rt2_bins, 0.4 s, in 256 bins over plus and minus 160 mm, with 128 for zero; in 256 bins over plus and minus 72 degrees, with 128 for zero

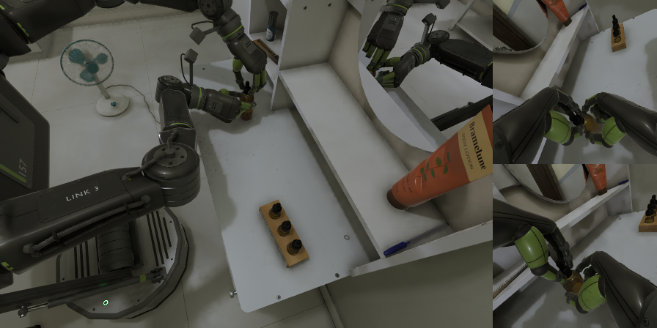R 596 106 72, 79 38 -48, 44 -90 1, 21, tips 15 24 123, 15 75 125, 7 44 63, -10 43 56, -22 41 51. L 600 104 116, 1 1 -100, -61 79 1, 15, tips 15 -30 124, 24 -60 126, 6 -59 125, -10 -41 57, -21 -40 52. Base. Camera 377 -387 594, 22 46 -86, 93 -37 4

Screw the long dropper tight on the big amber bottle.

0 128 128 128 128 128 128 239 128 128 128 128 128 128 128 128 128 128 128 128 128 128 128 127 128 128 128 128 123 191 128 139 130 128 120 129 128 121 130 128 128 129 128 128 129 128 128 128
